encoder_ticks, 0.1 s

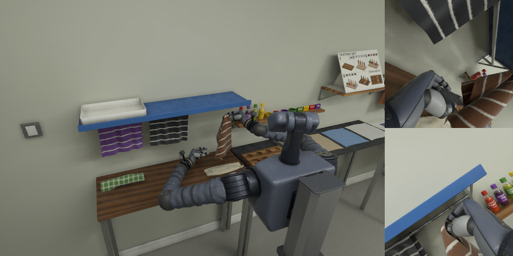R joints 75 32 -65 120 1 -67 140, 598 1 1238, 61 78 -14, 78 -55 30, 0, tips 15 40 126, 16 53 126, 6 45 63, -10 43 56, -22 42 51. L joints 46 49 -61 83 -3 30 158, 609 125 1005, -7 -99 8, -100 7 0, 16, tips 15 -25 124, 15 -69 125, 6 -43 74, -10 -41 66, -22 -39 59. Torso joints 682. Base. Camera -568 616 1816, 84 -29 -45, -32 -95 -1
2896,2413,1305,3412,2056,1282,3643,0,15,40,126,16,53,126,6,45,63,-10,43,56,-22,42,51,2576,2600,1356,2998,2012,2391,3847,16,15,-25,124,15,-69,125,6,-43,74,-10,-41,66,-22,-39,59,682,0,0,2048

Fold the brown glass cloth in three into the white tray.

2896,2414,1305,3411,2057,1283,3643,0,16,52,122,18,42,122,7,45,63,-10,43,56,-21,41,51,2590,2575,1352,2964,2004,2429,3839,15,15,-27,124,15,-67,125,6,-43,73,-10,-41,66,-21,-39,59,682,0,0,2048
